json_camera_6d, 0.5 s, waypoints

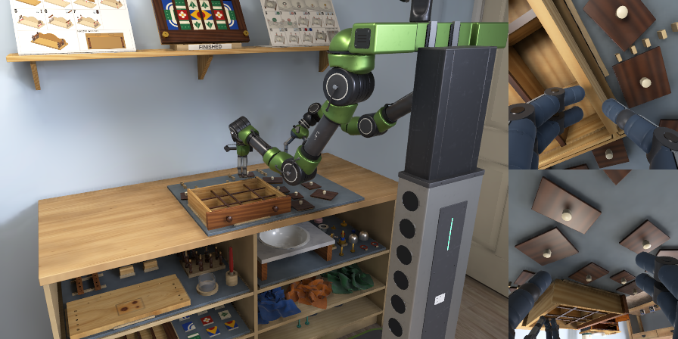R 205 -72 2020, -18 97 -16, 92 11 -37, 83, tips 0 -51 146, 12 49 147, -12 50 146. L -47 15 1841, 1 95 32, 12 -32 94, 17, tips 0 18 145, 12 -17 147, -12 -17 147. Base. Camera 723, -1 -95 -32
{"right": {"position": [0.205, -0.072, 2.020], "rotation": [0.344, 0.213, 0.914, 0.921, 0.113, -0.373], "gripper": 0.083, "thumb": [0.000, -0.051, 0.146], "index": [0.012, 0.049, 0.147], "middle": [-0.012, 0.050, 0.146]}, "left": {"position": [-0.047, 0.015, 1.841], "rotation": [-0.992, -0.032, 0.118, 0.122, -0.320, 0.940], "gripper": 0.017, "thumb": [0.000, 0.018, 0.145], "index": [0.012, -0.017, 0.147], "middle": [-0.012, -0.017, 0.147]}, "base": [0.000, 0.000, 0.000]}

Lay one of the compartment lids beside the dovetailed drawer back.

{"right": {"position": [0.205, -0.073, 2.019], "rotation": [0.345, 0.213, 0.914, 0.921, 0.112, -0.373], "gripper": 0.084, "thumb": [0.000, -0.051, 0.146], "index": [0.012, 0.050, 0.147], "middle": [-0.012, 0.050, 0.147]}, "left": {"position": [-0.047, 0.016, 1.841], "rotation": [-0.992, -0.032, 0.118, 0.122, -0.321, 0.939], "gripper": 0.017, "thumb": [0.000, 0.017, 0.146], "index": [0.012, -0.017, 0.147], "middle": [-0.012, -0.017, 0.147]}, "base": [0.068, -0.039, 0.000]}
